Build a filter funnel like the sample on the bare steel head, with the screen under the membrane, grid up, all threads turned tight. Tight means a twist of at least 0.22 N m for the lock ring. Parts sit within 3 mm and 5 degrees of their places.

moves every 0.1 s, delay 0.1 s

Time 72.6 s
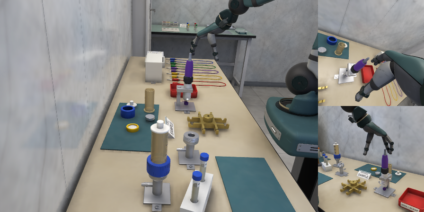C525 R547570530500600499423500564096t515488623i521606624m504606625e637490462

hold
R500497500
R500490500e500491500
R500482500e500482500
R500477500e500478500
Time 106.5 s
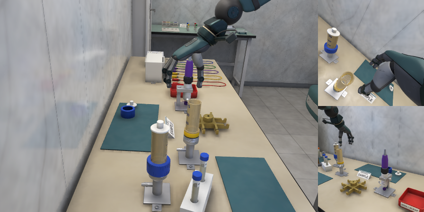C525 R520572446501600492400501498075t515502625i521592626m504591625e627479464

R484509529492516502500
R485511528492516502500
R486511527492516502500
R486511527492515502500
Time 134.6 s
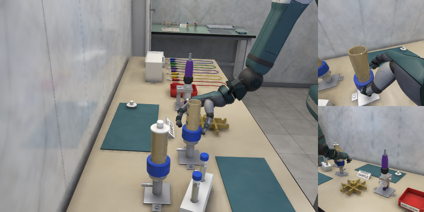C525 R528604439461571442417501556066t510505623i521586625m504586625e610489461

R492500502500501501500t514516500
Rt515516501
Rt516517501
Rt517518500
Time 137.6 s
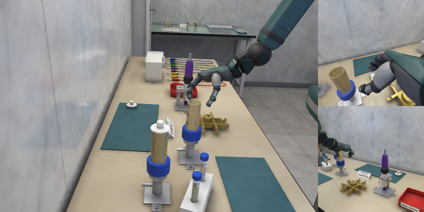C525 R533588458458576450424500565054t515505624i521574625m504575625e629478468

R464505541510499491500t500513500i500495500m500495500
R464506542511497491500t500510500i500496500
R464506542511495491500t500505500m500497500
R465507542512493491500t500503500
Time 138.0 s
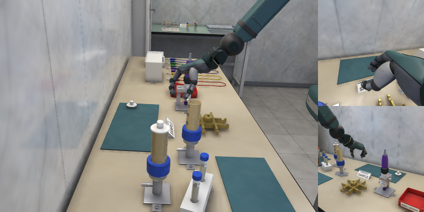C525 R516591476471588463422501563037t515520624i521571625m504573625e616485474

R466508541512492492500t500503500i500497500m500499500
R466508539512490493500t501512498i500492498m500497499
R467508538512489493500t500502500i500499500m500499500
R467509538512489494500i500503500
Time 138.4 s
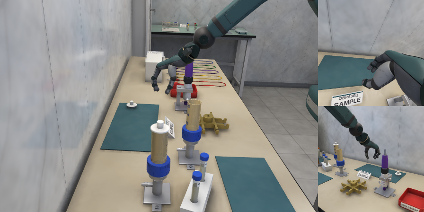C525 R503594491484596475415500553030t516524624i521567625m504571625e607492478

R467510538512489495500i500505501
R466511539511489495500
R466512539510490496500
R467514539509492498500
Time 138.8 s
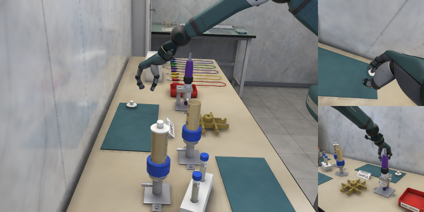C525 R487599510498600492407501537031t515524624i521570625m504570625e591510487

R469517536507494499500
R475520529504498500500
R482522521
R489519513500501501500
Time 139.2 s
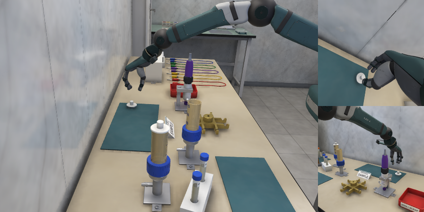C525 R476606522501600500405501530032t515523624i521570625m504570625e584525492

R495516506500501501500
R499509502
hold
R500499500
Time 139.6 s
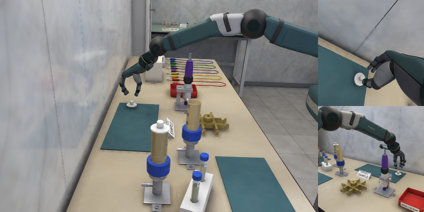C525 R473613526500600500405500531032t515523624i521570625m504570625e581533494

hold
hold
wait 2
R500506499
R500514499t500505500i500496500m500496500
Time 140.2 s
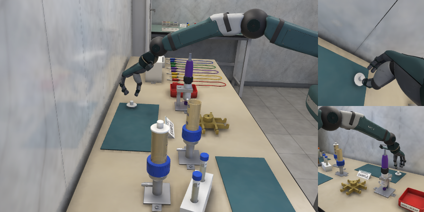C525 R473613526500600500405500531032t515523624i521570625m504570625e581533494

R500519499
R500519500i500495500m500495500
R500515500t500504500i500495500m500495500
R500511500t500504500i500495500m500495500
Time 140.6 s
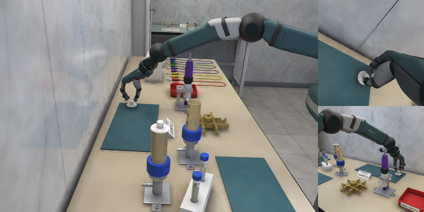C525 R473621525500600500405500531022t515528624i521565625m504565625e580538494

R500506500i500495500m500495500
Rt500503500i500495500m500495500
Rt500504500i500495500m500495500
Ri500495500m500495500
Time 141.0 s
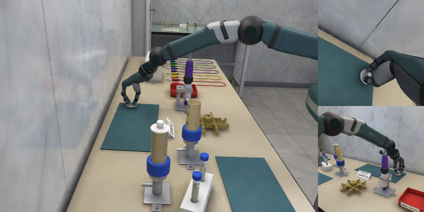C525 R473623525500600500405500531014t516531624i521560625m504560625e580539494

Rt499499500i500495500m500495500
Rt500502499i500498499m500499499
Rt500508498i500496498m500499499
Rt501515496i500495497m500498498
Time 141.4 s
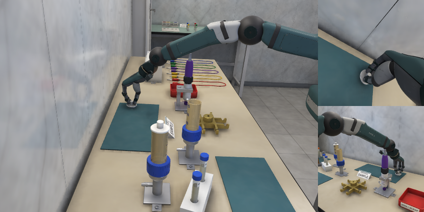C525 R473623525500600500405500531010t515531625i521556626m504556626e580539494

Ri499494498
Rt501511497i499494498m500496498
R500498500t501508498i499495499
R500492500
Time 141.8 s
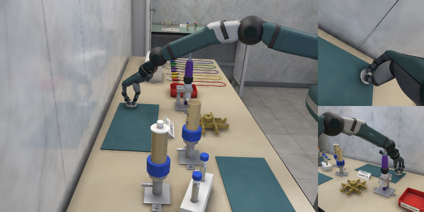C525 R473623525500600500405500531007t516535624i521556625m504558625e580538494

R501484499
R503475495500499500500
R506470490
R512469480500498500500
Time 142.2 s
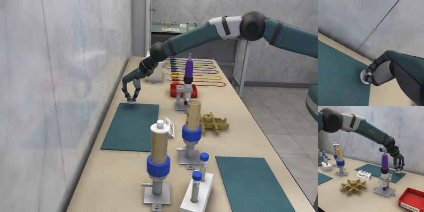C525 R474615524500600500405500530008t516534624i521556626m503557625e582530493

R517471471500497500500
R521473463500495499500
R523476459500495499500t500510496i500493497
R524477458500495499500t501512496m501495498
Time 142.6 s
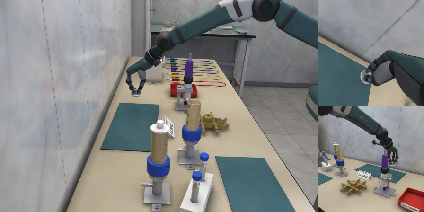C525 R480604513499600500403499526008t516534624i521556626m503557625e587516488

R525477457500494499500i499492497
R525478456500494499500i499493497
R525479456500494499500
R524478456500494499500
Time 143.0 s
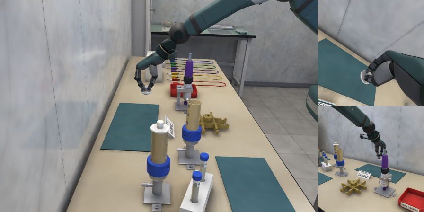C525 R492594495500600500402500518007t515535624i521556625m504557625e597500480

R524478456500493499500
R524479455500493500500
R525479455499493500500
R525479455500493499500
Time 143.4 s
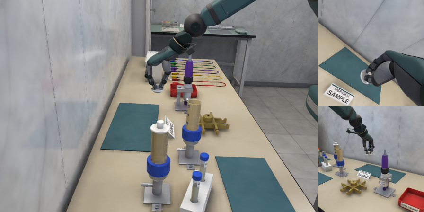C525 R504584475499600500400499506007t515535624i521556625m504557625e612487471

R524479455500492499500
R524479455500491499500
R525479455500491499500
R525481455499491499500
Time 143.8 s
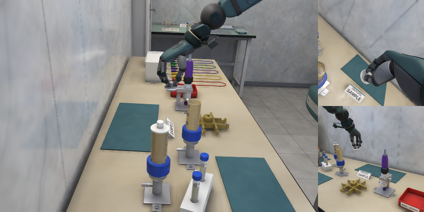C525 R514576459500600501400500495007t515535624i521556625m504557625e621482467

R524484456499492500500
R521490461500492500500
R518496467500493499500
R513501475500495499500
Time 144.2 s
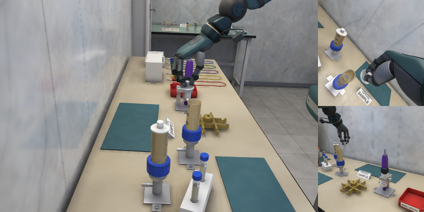C525 R526569440499600500402500481007t515535624i521556625m504557625e632478463

R509503482500496500500
R505503489
hold
hold
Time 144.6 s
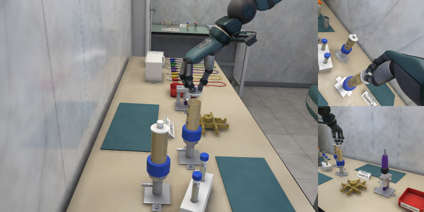C525 R529570434500600500403500476007t515535624i521556625m504557625e633477462

hold
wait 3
R500501500
R500503500
R500504500
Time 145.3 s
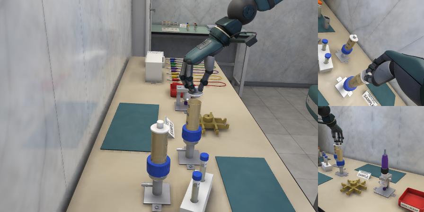C525 R529570434500600500403500477007t515535624i521556625m504557625e633477462

R501505500
R501505500
R500505500
R500505500
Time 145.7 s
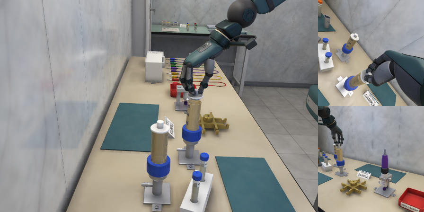C525 R529573434500600500403500477007t515535624i521556625m504557625e632478462

R500505500
R500505500
R500505500
R500505500
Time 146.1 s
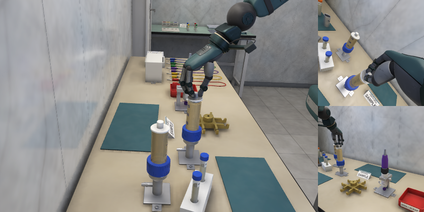C525 R529575434500600500403500477007t515535624i521556625m504557625e631478462

R500505500
R500504500
hold
hold
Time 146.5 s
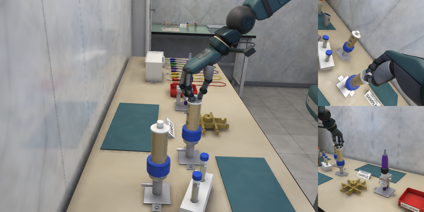C525 R529577434500600500403500477007t515535624i521556625m504557625e630478462

Rt502509497i500495498m500496498
Rt501503499i500498499m500499499
Rt500499500i500501500m500501500
Rt499497500i500503500m500504500
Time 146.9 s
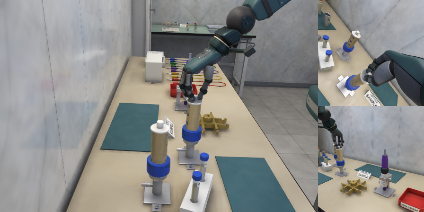C525 R529577434500600500403500477008t516534624i521556625m504558625e630478462

Rt500495500i500505500m500505500
Rt500492500i500511500m500510500
Rt500495500i500509500m500507500
hold
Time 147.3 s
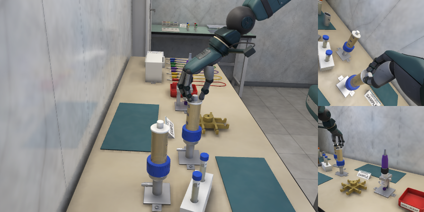C525 R529577434500600500403500477022t516528624i521564625m504565625e630479462

R500498500
R500492500
R501484501t500493500i500506500m500506500
R505478502t500482500i500518500m500518500
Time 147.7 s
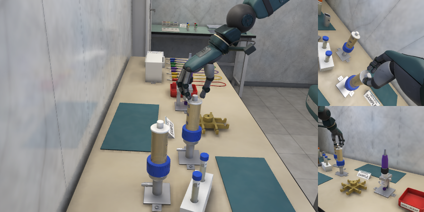C525 R529575434500600500403500477026t515526624i521568625m504568625e630478462

R511475503t500479501i500521501m500519501
R521479505t500484500m500515500
R531486507
R540491510
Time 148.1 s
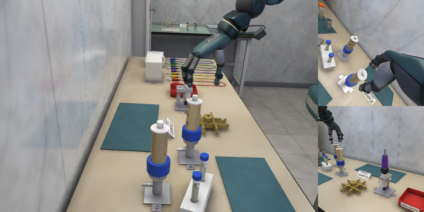C525 R536565436500600500403500477067t515506625i521588626m504587625e639476464

R545493511500501499500
R543495511
R536496509
R527497507
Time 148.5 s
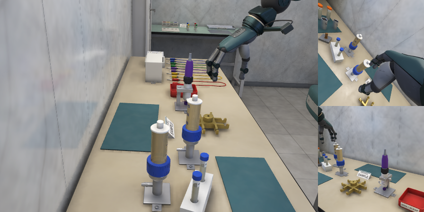C525 R554563440500600500403500477070t515504624i521589626m504589625e657473468

R518498505
R509499503
hold
hold
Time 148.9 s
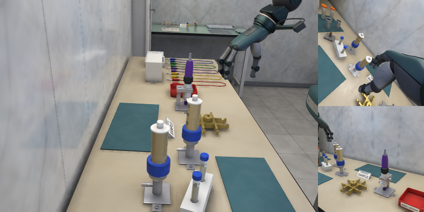C525 R561562442500600500403500478070t515504624i521589626m504589625e667473470

hold
hold
hold
hold
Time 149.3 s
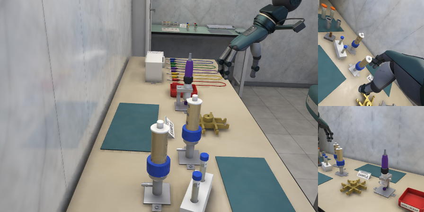C525 R560562442500600500403500478070t515504624i521589626m504589625e666473470

hold
hold
hold
hold
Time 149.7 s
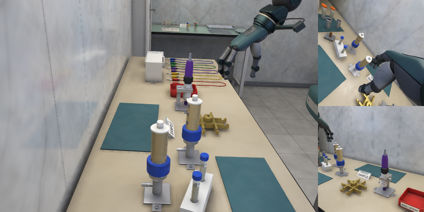C525 R560562442500600500403500478070t515504624i521589626m504589625e666473470

done
